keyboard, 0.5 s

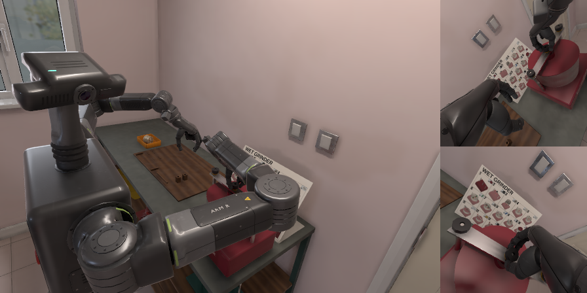R 102 526 781, 0 100 0, 82 0 57, 24, tips 16 26 124, 24 65 126, 6 65 125, -10 43 56, -22 41 51. L -98 465 942, 0 100 0, -99 0 -15, 44, tips 15 -17 124, 24 -76 126, 6 -76 125, -10 -40 66, -21 -39 59. Base. Camera 812, 4 43 90, 100 -8 0

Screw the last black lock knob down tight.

R> w1 e60 x15
